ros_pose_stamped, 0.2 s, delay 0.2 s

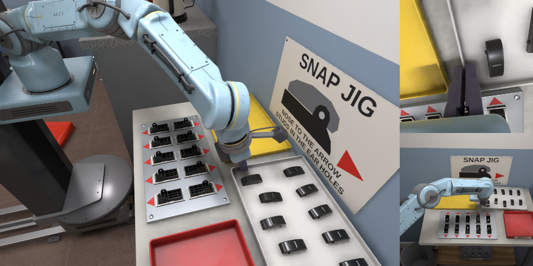R 599 -509 31, 31 0 -95, -3 -100 -1, 2. Camera 431 -811 442, 16 72 -68, 97 -23 -2
pose: {position: {x: 0.5992, y: -0.5089, z: 0.0311}, orientation: {x: -0.988, y: 0.014, z: -0.155, w: 0.001}}
gripper: {position: 0.0024}

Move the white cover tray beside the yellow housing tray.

pose: {position: {x: 0.5987, y: -0.4840, z: 0.0589}, orientation: {x: -0.987, y: 0.012, z: -0.158, w: -0.003}}
gripper: {position: 0.0000}
